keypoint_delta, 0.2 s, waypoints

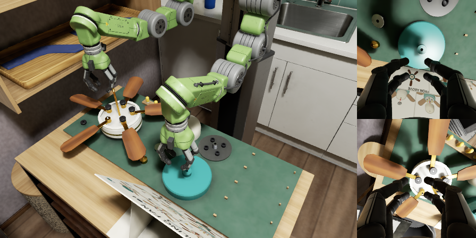R -305 594 810, -1 100 0, 99 1 -12, 32, tips 18 -24 147, 18 24 147, -18 24 146, -18 -24 147. L -19 647 496, 0 100 0, 92 0 -40, 31, tips 19 23 146, 18 -24 147, -18 -23 146, -18 24 147. Base. Camera 786, -2 69 72, 100 3 0

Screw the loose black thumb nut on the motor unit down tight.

R490499498499499515501499486t500500500i500500500m500500500r500500500 L500500500504500498495500502i500500500m500500500r500500499 B500500500
